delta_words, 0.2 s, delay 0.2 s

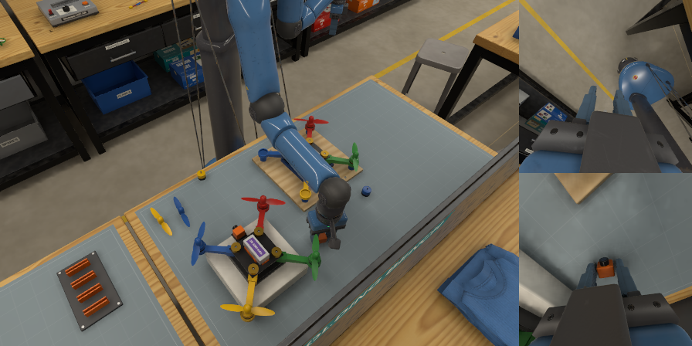R 179 900 477, 0 100 0, 97 0 23, 38. L 326 810 1458, 0 100 0, -20 0 -98, 33. Base. Camera 1720, 0 78 62, 100 0 0

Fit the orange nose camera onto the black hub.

R up 5 tipaway 0 close 38 L right 0 B500500500
